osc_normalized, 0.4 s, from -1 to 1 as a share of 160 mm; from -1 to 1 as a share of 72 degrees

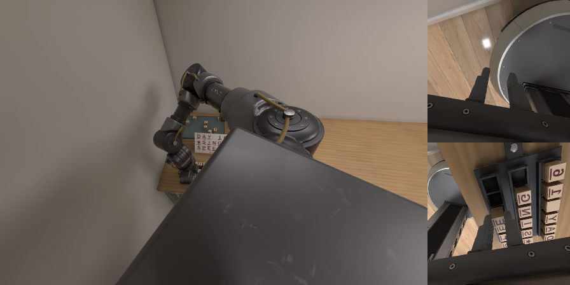R 333 -258 899, -13 -7 -99, 46 -89 0, 19. L 73 253 480, 0 0 -100, 0 -100 0, 30. Base. Head -58 53. Camera 89 -64 1573, 32 -51 -80, -85 -53 0

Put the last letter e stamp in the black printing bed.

[0.001, -0.007, -0.008, 0.000, 0.000, 0.000, 0.84, 0.000, 0.000, 0.000, 0.000, 0.000, 0.000, 0.45, 0.000, 0.000, 0.000, 0.000, 0.000]
